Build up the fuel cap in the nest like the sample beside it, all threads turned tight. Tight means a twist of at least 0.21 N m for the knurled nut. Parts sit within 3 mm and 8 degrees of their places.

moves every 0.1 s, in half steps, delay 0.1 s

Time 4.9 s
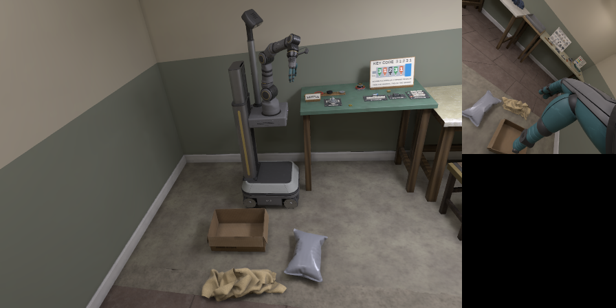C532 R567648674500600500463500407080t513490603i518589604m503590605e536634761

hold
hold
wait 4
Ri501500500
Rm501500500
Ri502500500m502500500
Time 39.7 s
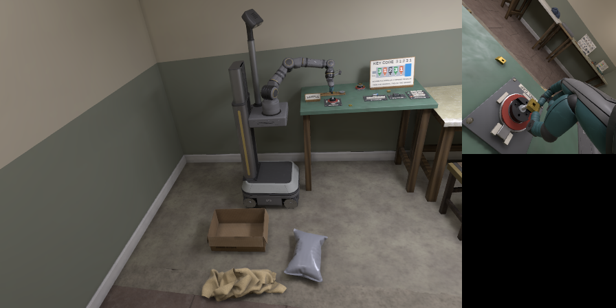C532 R651724776501600502477502403005t514526590i515551591m506538553e577665802

R468536490519502493500
R480538493517502494500
R490536494515502494500
R495528497510500498500
R499518496
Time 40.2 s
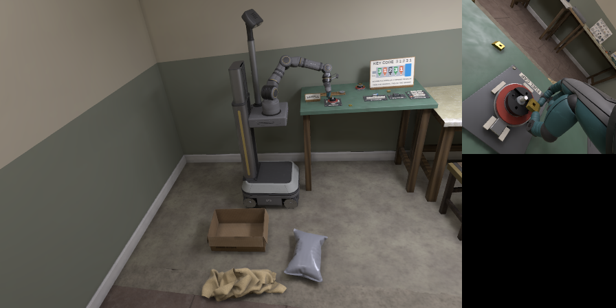C532 R646731775505599513476514404005t514526590i515551591m506538553e573660802

R499510496
R499506494
R498502492t501505499
R499502494498500500500
R499500496488500503500
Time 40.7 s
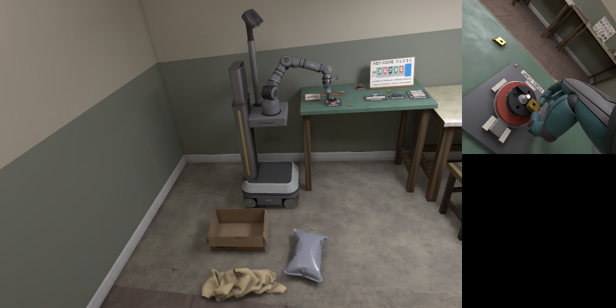C532 R646734774505599515476516404005t515526590i515551591m506538553e573660802

R500502500477500506500
R502504501467500508500e508538525
R503506503465500507500
R502506501474500505500
R502504501
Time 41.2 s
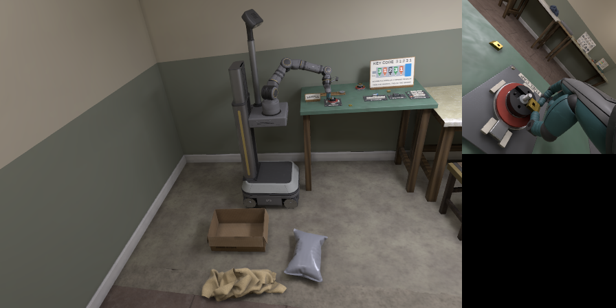C532 R646735774501600499476499403005t515526590i515551591m506538553e574665805

R502504500
R500504500
R500504498
hold
hold
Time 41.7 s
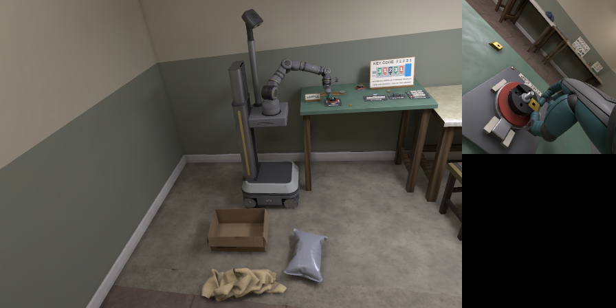C532 R646736774501600493476493403005t515526590i515551591m506538553e575668807

hold
Rt500502499i500497499
Rt499500500i500499500
Rt500499500i500501500
Rt500498500i500502500
Rt500498500i500503500
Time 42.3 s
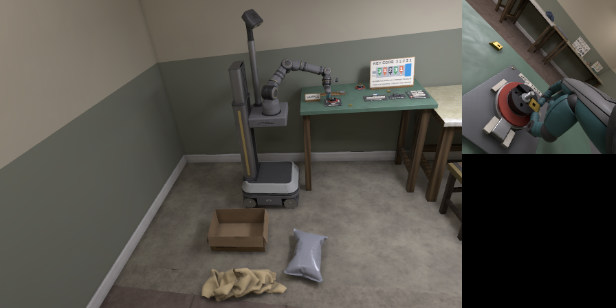C532 R646736774501600493476493403007t514525591i515552592m506538553e575668807

Rt500497500i500503500
Rt500497500i500504500m500500501
Rm500499505
Ri499502500m500500505
Ri499501500m500500505
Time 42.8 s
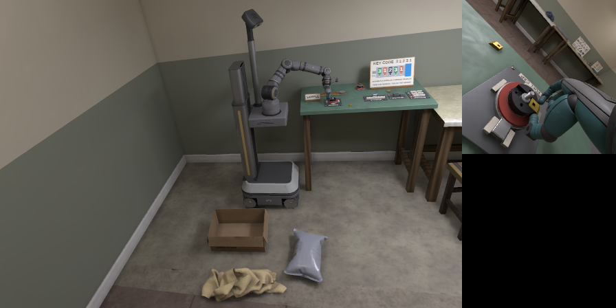C532 R646736774501600493476493403012t514522590i515556591m506537554e575668807

R500488498502500500500m500500505
R500468498504500499500
R508444490508496500500
R525428475510490499500m500500501
R552434452510480499500t500498500i500502500
